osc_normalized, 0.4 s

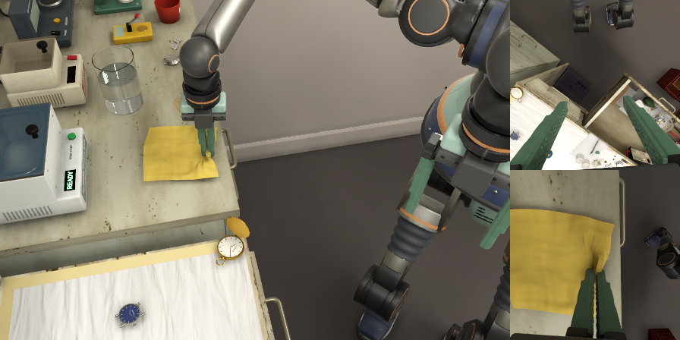R 290 -541 13, 1 -1 -100, -58 82 -2, 3. L 403 -73 268, 0 0 -100, 0 100 0, 80. Camera 807 -77 751, -54 -36 -76, -55 83 -1

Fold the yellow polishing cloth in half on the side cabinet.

[0.016, -0.017, 0.126, 0.000, 0.000, 0.000, 0.88, 0.000, 0.000, 0.000, 0.000, 0.000, 0.000, -1.00]
